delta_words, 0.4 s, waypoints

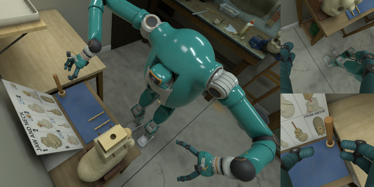R -287 692 574, -63 72 -30, -40 3 92, 46, tips 0 -32 130, 12 31 131, -12 31 131. L 312 654 129, -55 80 24, -8 -33 94, 126, tips 0 75 145, 12 -74 147, -12 -74 147. Base. Camera 1620, 16 80 57, 98 -20 0

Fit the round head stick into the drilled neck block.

R left 31 down 28 near 2 tipaway 1 ccw 2 tipleft 1 open 1t500500500i500500500m500500500 L right 0 B500500500
